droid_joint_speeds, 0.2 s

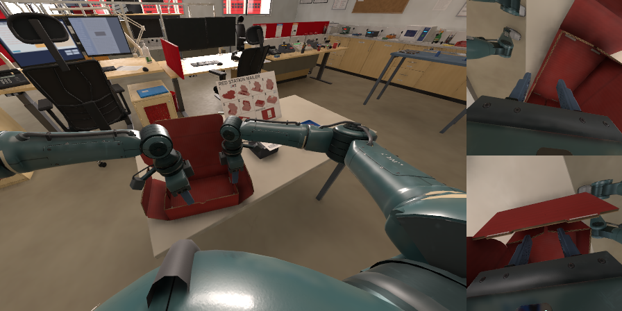R joints 73 31 -84 90 75 -87 -31, 487 -129 83, 0 -1 -100, -100 1 0, 52. L joints 95 26 -106 104 94 -69 -3, 413 39 131, -2 -13 -99, 98 17 -4, 52. Torso joints 416. Base. Head -16 43. Camera 108 -22 549, 70 -20 -68, -27 -96 0

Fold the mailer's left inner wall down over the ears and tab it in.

[0.00, 0.00, 0.00, 0.00, 0.00, 0.00, 0.00, 0.53, 0.04, 0.66, 0.18, 0.22, 0.21, 0.11, 0.13, 0.52, 0.000, 0.000, 0.000, 0.00, 0.00, 0.00]
